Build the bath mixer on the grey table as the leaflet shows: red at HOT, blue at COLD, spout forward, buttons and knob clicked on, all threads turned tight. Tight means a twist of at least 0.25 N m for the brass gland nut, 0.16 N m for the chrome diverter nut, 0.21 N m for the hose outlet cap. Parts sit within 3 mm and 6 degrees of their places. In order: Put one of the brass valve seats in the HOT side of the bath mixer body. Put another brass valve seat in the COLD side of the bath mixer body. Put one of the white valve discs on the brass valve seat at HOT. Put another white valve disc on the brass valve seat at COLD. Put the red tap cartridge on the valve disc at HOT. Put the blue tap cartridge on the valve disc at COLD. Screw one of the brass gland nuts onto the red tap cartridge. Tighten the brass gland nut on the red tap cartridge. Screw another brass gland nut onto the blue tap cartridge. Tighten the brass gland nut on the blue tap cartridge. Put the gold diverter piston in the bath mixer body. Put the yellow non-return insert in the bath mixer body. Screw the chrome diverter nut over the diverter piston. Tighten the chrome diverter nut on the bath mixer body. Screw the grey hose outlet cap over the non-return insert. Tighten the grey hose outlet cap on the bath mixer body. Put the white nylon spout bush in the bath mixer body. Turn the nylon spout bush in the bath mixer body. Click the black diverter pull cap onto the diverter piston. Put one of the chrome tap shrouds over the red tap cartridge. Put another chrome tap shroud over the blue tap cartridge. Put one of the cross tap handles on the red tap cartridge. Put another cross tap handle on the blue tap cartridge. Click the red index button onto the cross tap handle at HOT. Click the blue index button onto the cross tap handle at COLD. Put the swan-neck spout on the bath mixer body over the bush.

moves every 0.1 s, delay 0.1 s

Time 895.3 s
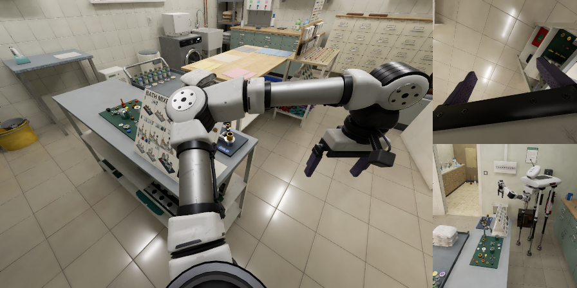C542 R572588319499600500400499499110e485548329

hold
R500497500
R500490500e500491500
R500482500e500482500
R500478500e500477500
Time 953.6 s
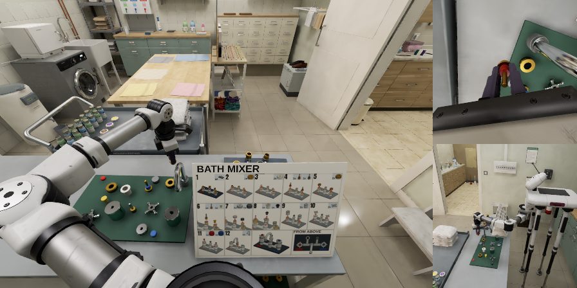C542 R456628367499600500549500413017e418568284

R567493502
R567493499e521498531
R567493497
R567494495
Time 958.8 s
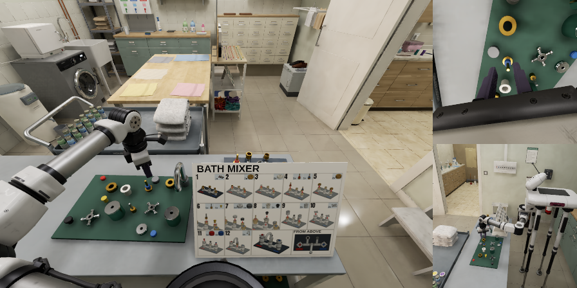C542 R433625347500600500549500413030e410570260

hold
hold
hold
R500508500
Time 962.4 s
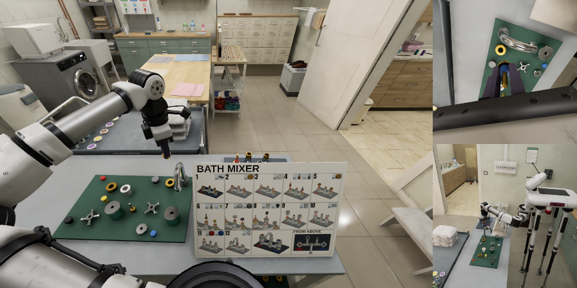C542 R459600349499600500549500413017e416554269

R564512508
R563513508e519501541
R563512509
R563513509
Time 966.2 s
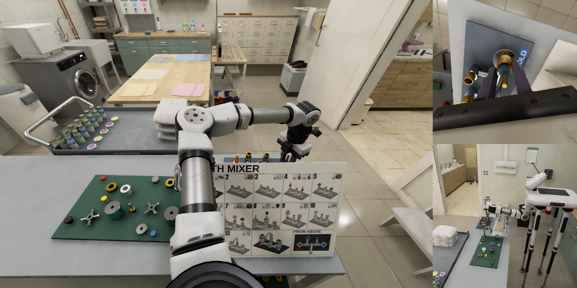C542 R568629365499600500549501413030e485562333

R486470502
R472463504500499500500
R456466507500497500500
R444477508500495500500
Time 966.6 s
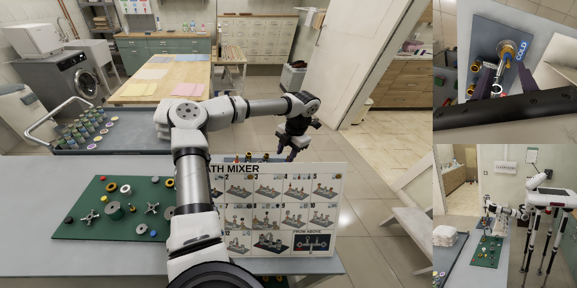C542 R563619366499600501549501413051e480556331

R437489510500492500500
R435495510499488500500
R434500509499485500500
R434501508500484500500
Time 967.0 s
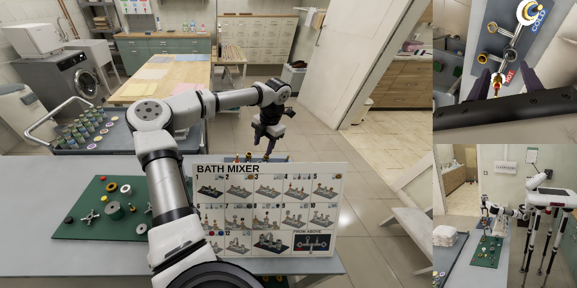C542 R539613369500600501558501419054e462553323

R434502506500483501500
R434501505500483501500
R434502503499483500500e463503470
R433502501500483500500e465504469
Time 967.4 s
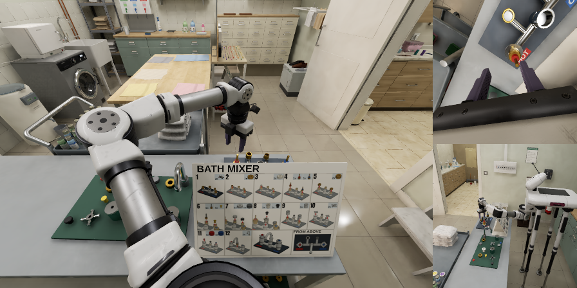C542 R512613371499600500576501435054e445552312

R433502499500482500500
R434501497500482501500
R434502494499483500500
R434502493499483500500
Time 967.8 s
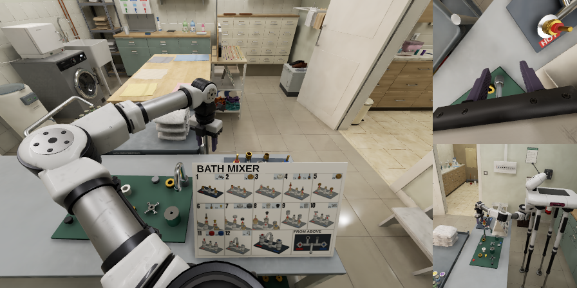C542 R485614371500600500589500455054e431553299

R434502491500483500500
R435501489500483501500
R435502487500483501500
R435502486500482500500
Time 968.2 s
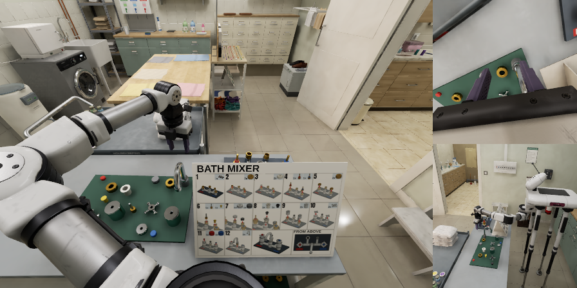C542 R458614367500600500597500478054e422553285

R435502484500482500500
R436501482500483500500
R437502480500484501500
R437503478500485500500
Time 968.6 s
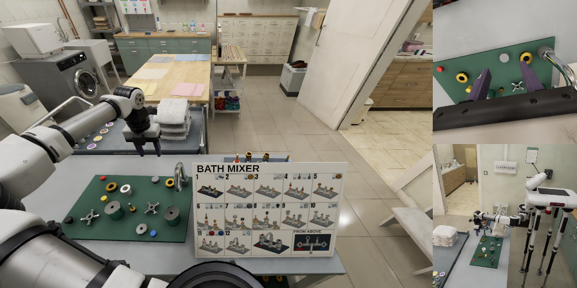C542 R432615360500600500600500502054e416554272

R438506478500487500500
R439510478500490500500
R444519480500494501500
R451527482500496501500
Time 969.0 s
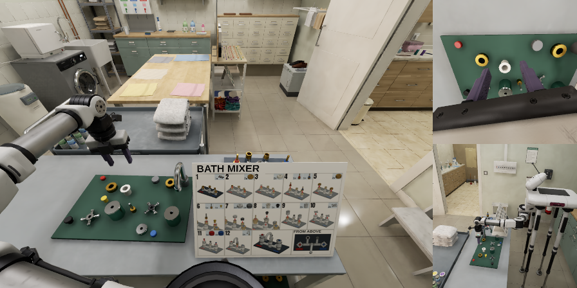C542 R407617351501600500598500521054e413556262

R468530488
R483527494
R495516499
R499506500
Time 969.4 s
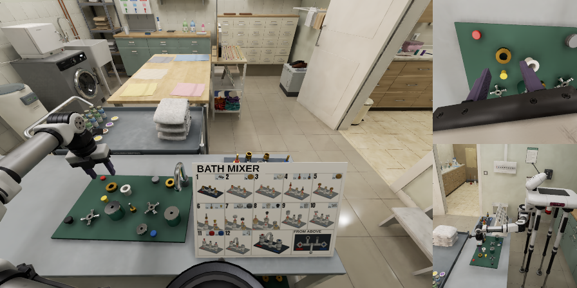C542 R393628346500600500597500524054e411563258

hold
hold
hold
R500508500
R500518500
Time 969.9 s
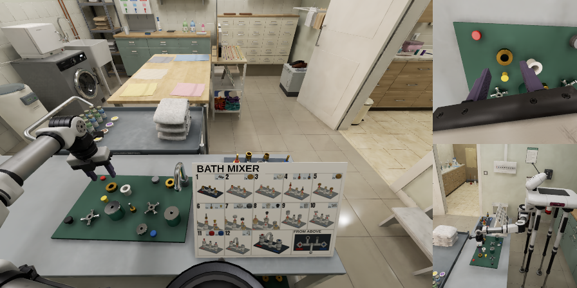C542 R392630346500600500597500524054e411563258

R500527500499500500500
R500530500
R499528500
R499524500
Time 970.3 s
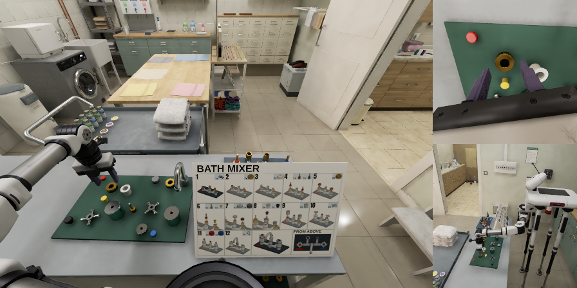C542 R392639346500600499597501524054e410568259

R499517500
R500513500
R500507500
hold
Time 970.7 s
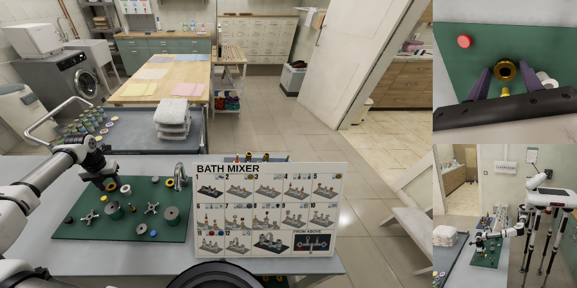C542 R392647346500600499597501524054e410572259

R500500500
hold
hold
R500500500500500500480
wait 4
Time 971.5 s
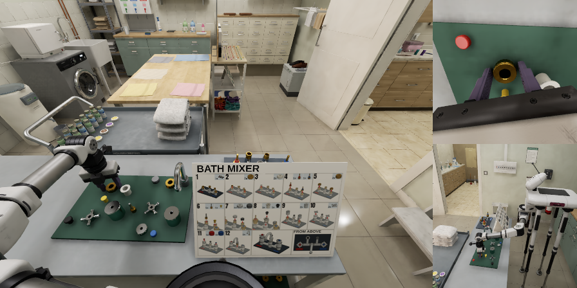C542 R392648346500600499597501524041e410572260

hold
R500496500
R500489500500500500492
R506479503
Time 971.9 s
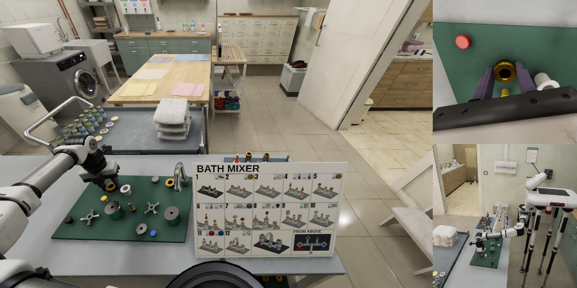C542 R392647346500600499597501524039e410572259

R517471508
R532468516500497500500
R544471524500493499500
R554478529500488499500
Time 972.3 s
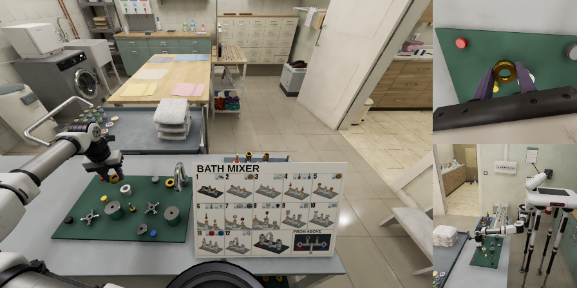C542 R401636350499600499596501527039e411566261

R557483530500483500500
R559486530500479500500
R559488528500477500500
R560489526500477499500
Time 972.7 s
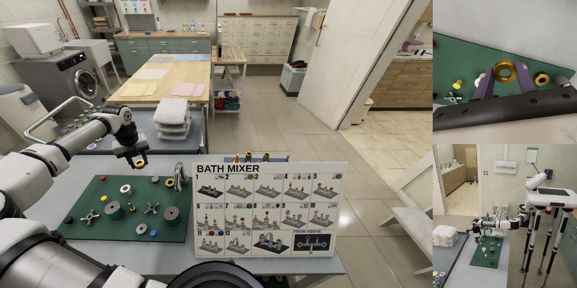C542 R424629362500600499587501550039e415560272

R562489522500477499500e515491530
R563488518500476500500e516491528
R564488513500476500500e518488527
R565488509500477500500
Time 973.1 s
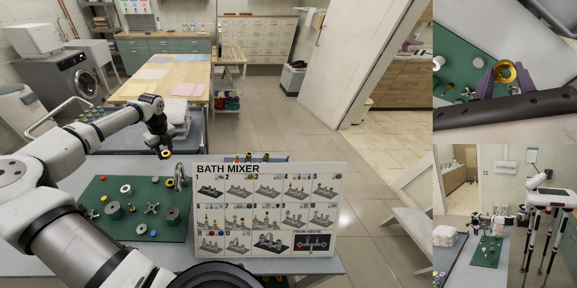C542 R449624371499600499566501575039e421556285

R566488505500477500500
R566488500500476500500e518493523
R565489495500476500500e516500522
R565489492500477499500e518497522
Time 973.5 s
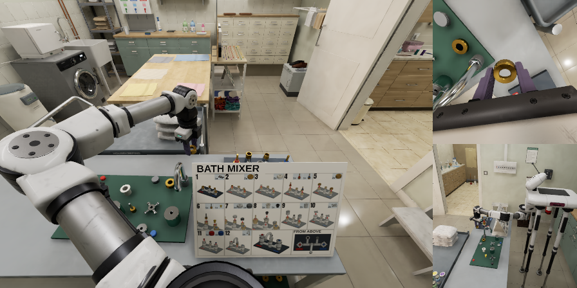C542 R475619373499600500538501593039e429551295

R564489490500478500500e519501523
R564490488500480500500e522501525
R564492487499484500500e525499525
R557494489500490500500
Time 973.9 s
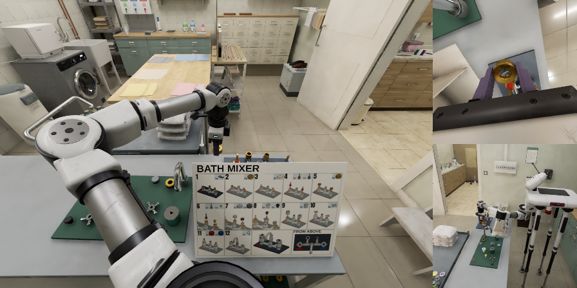C542 R501616369499600500509500600039e437551304

R546499491500495499500
R530508494500498499500
R514519497
R503526499
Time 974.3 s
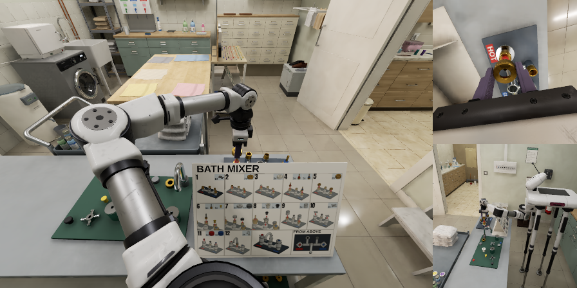C542 R518617366499600500503500600039e446550312

R500528500
R500521500
hold
hold
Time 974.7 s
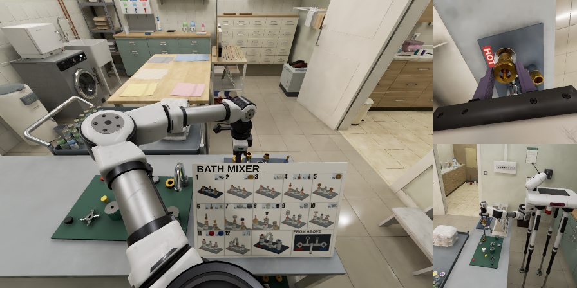C542 R518627365499600500503500600039e446554314

R499499500
hold
R500501500
R500506501
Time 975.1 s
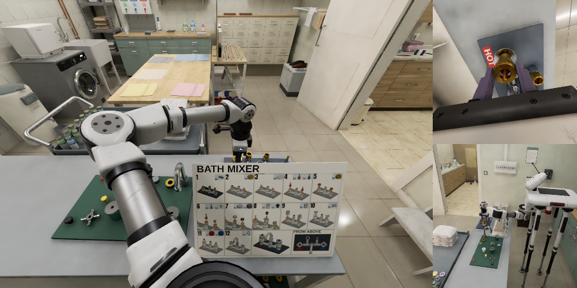C542 R518627365499600500503500600039e446554314

R500511501
R499513501
R500511500500502500500
R500506500500514500500
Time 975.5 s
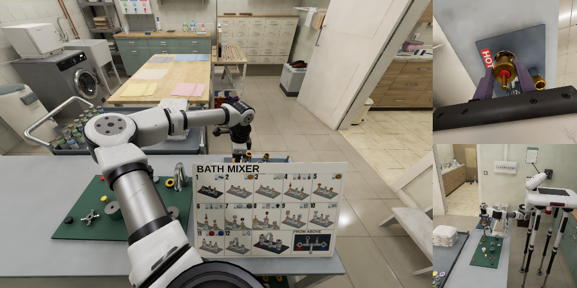C542 R518631366499600500503500600039e446556315

R500502500500528501500
R500501500500543500500
R500501501500553500500
R500501501499558500500
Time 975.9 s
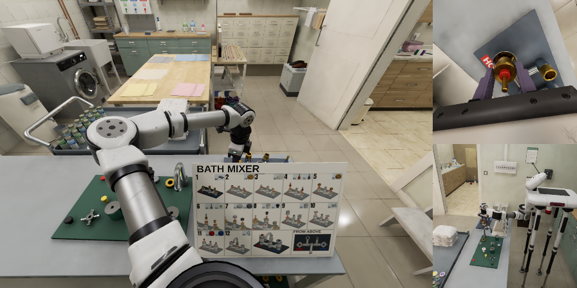C542 R518632366499600500545501589039e446558315

R500501501500559500500
R500501500500560500500
R500501500500560500500
R500501500500559500500
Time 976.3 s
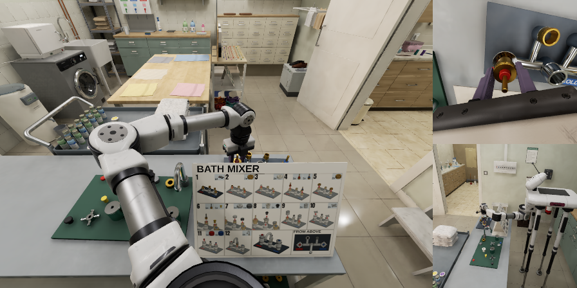C542 R518632366499600500596501526039e445562316

R500501500500559500500e498512501
R500501500500559500500
R500501500500559500500
R500501500500559500500
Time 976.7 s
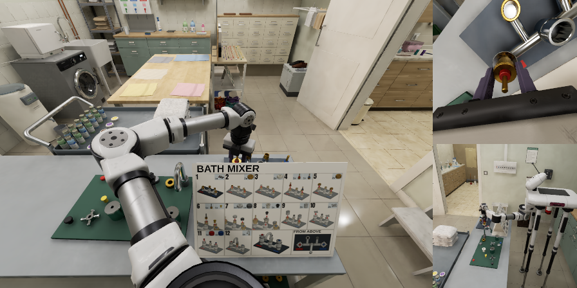C542 R519631366499600500585501447039e444566316

R500501500500560500500
R500501500500560500500
R500501500500559500500
R500501500500559500500
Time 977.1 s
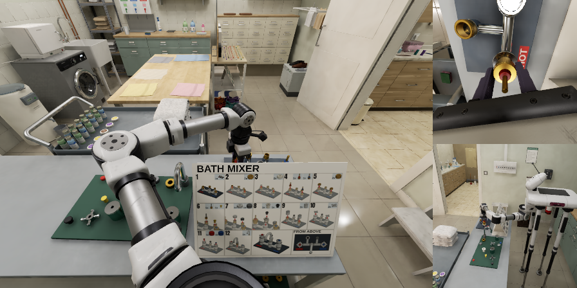C542 R519632366499600500518500402039e444568316

R499501500500559500500
R499501500500560500500
R499501500500560500500
R499501500500559500500
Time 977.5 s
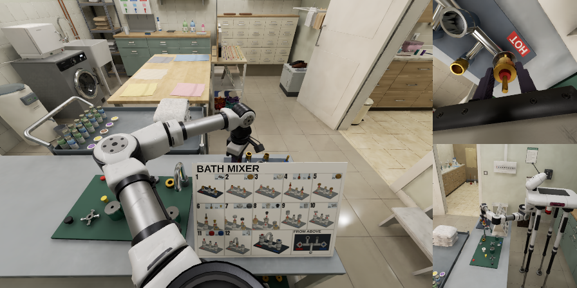C542 R519632366499600500439500421039e444570316

R499501500500559500500
R499501500500559500500
R499501500500559500500
R499501500500559500500
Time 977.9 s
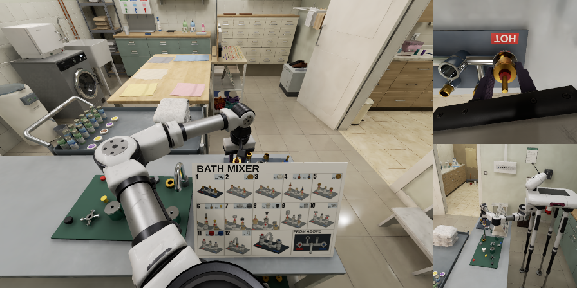C542 R518632365500600500400499491039e443572316

R499501500500558500500
R499501500500551500500
R499501500500540500500
R499501500500523500500
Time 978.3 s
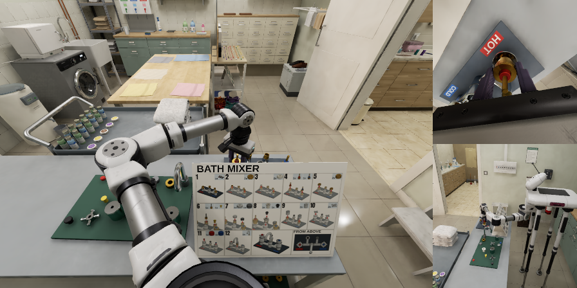C542 R518632365499600500421500561039e443573316

hold
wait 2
R499501500500500500510
R499501500500500500509
hold
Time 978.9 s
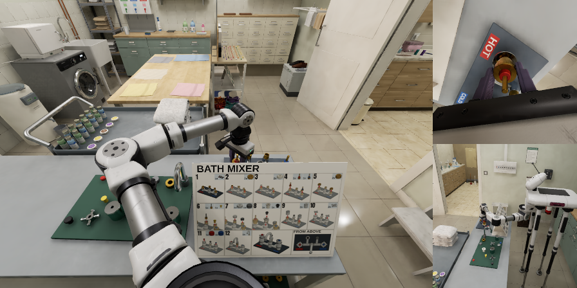C542 R518632365499600500430500572039e443574316

R500501500
R501500500500492500500
R502499501500478500500e501501501
R501499501500462501500
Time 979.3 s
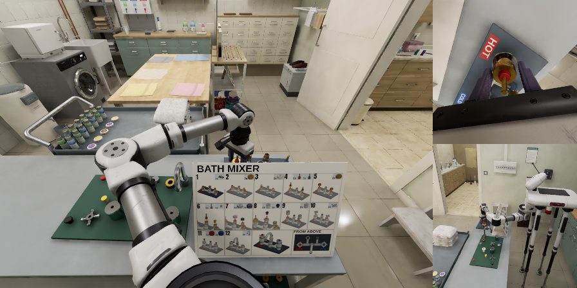C542 R518632365499600500428500569048e443574316

R501500501500448501500
R500500500500441500500
R500500500500438500500
R500499500500438500500
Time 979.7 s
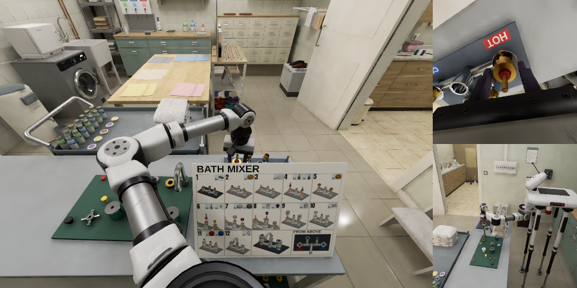C542 R519632366499600500401499511048e444573317

R500499500500438500500
R500500500500438500500e499498499
R500500500500438500500
R500500500500438500500
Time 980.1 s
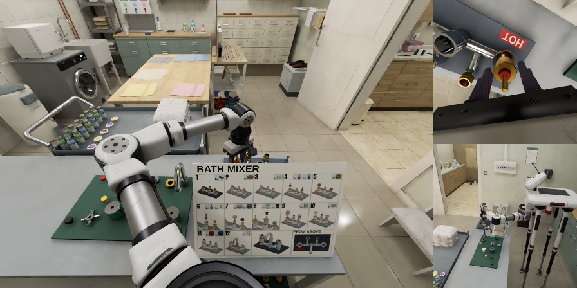C542 R518632366499600499427499431048e444571317

R500500500500438501500
R500500500500438501500
R501500500500438500500
R500500500501438500500e500496499
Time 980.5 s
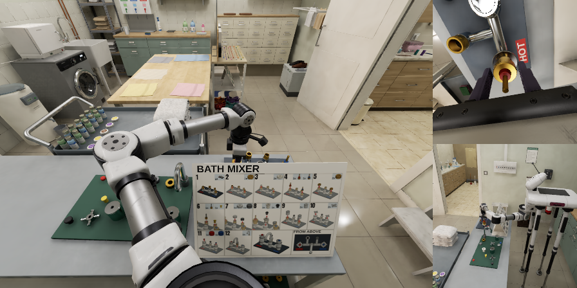C542 R518632366498600499506499400048e444568317

R500500500501438500500
R500500500500437500500
R500500500500437500500
R500500500500438500500
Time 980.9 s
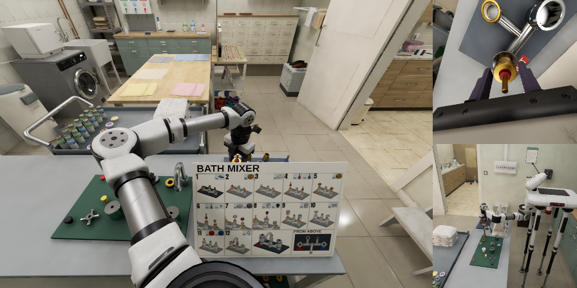C542 R519631366499600500580500440048e445566316

R500500500500438501500
R500500500500438500500
R500500500500438500500e501492499
R500500500500438500500
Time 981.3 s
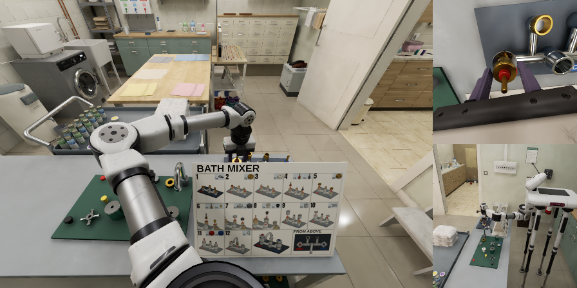C542 R519632366499600499597501523048e445562316

R500500500500438501500
R500500500500438501500
R500499500500438500500e503491499
R501500500500443500500
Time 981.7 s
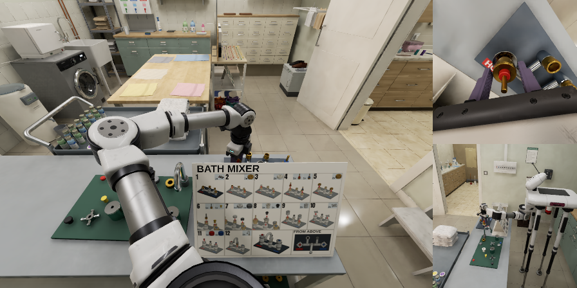C542 R518632366499600499545501589048e446558316

R500500500500452500500
R500500500500467500500
R500500500500484500500
R500500500
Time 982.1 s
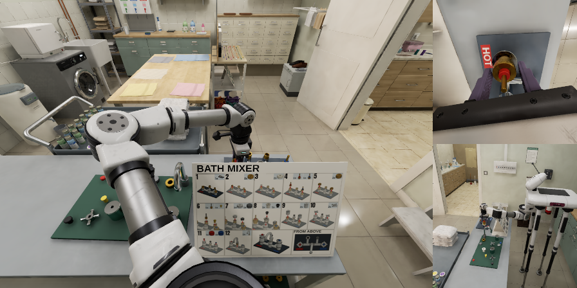C542 R519631366499600499480501598048e447554315

hold
hold
R500500500500501500486
hold
hold
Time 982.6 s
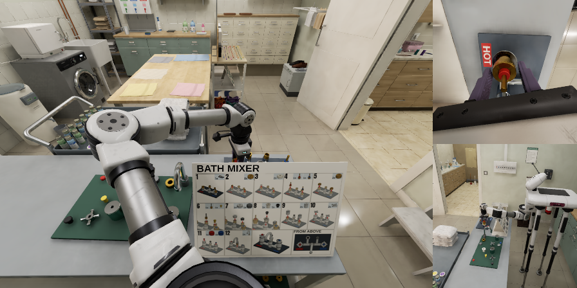C542 R519631366499600499476501597048e447554315

hold
hold
hold
R500500501500507500500
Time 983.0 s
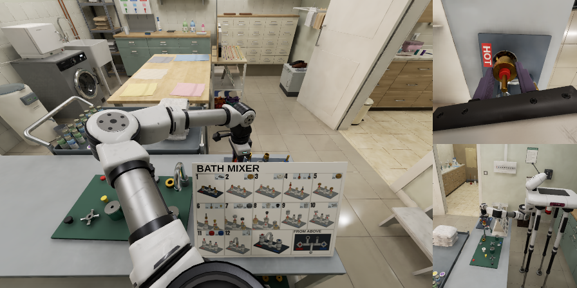C542 R519632366499600499477501597039e447554315

R499500501500521500493
R499500501500538500500
R499500501500552500500
R499500501500560500500
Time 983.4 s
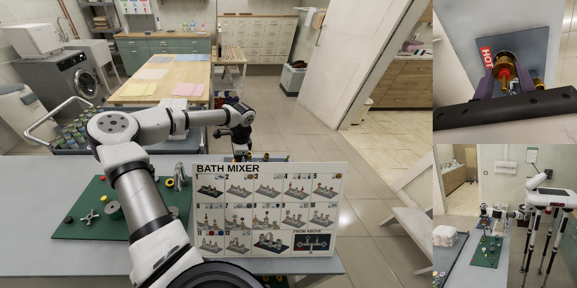C542 R519632366499600499503501600039e447555315

R499500501500563499500
R499500501500563499500
R499500501500563500500
R499500501500564500500
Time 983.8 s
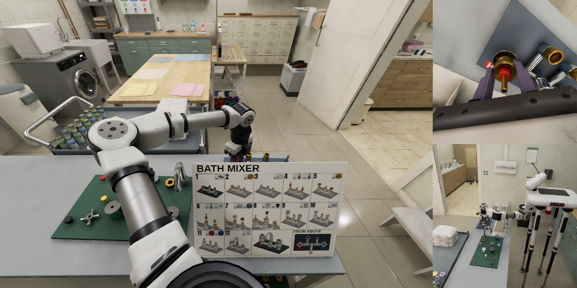C542 R519632365499600499577501564039e446560316

R499500501500564499504
R500500502500563499500
R500500502500563499500
R500500501500563499500
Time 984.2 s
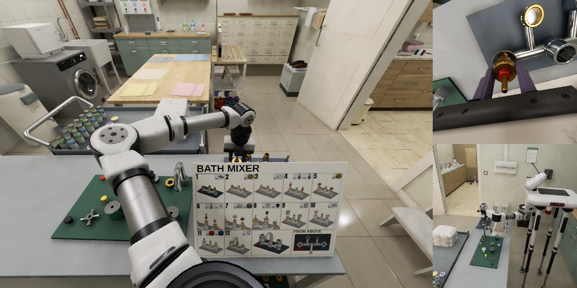C542 R518632365498600499598501481039e445563316

R500500501500563499500
R500500501500563499500
R500500501499563499500
R500500501499564499500
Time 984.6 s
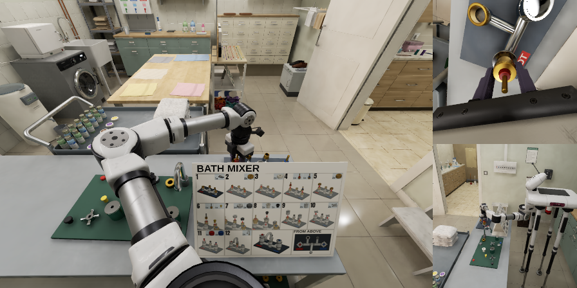C542 R518632366498600500548501412039e445566316

R500500501499564499500
R500500501499563499500e499511501
R500500501499562499500
R500500501499562499500
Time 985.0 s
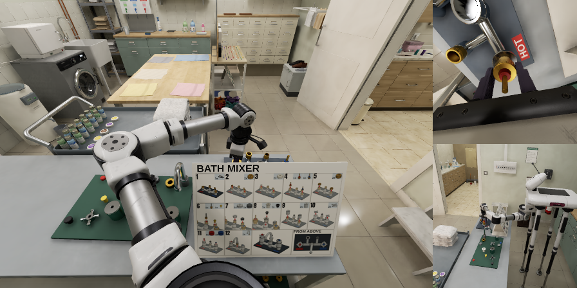C542 R518632366498600500463499407039e444570317

R500500500499563500500
R500500500499563500500
R500500500499563500500
R500500500499563500500
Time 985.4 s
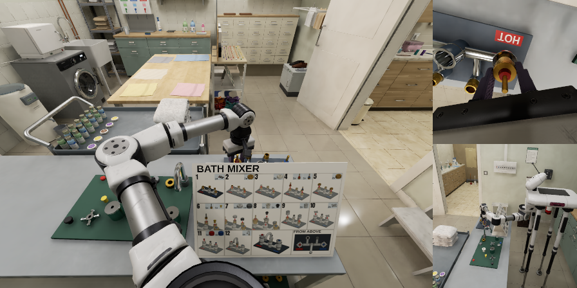C542 R518632366499600500405499469039e444572317

R499500500499563500500
R499500500500557500500
R499500500500548500500
R499500500500533500500
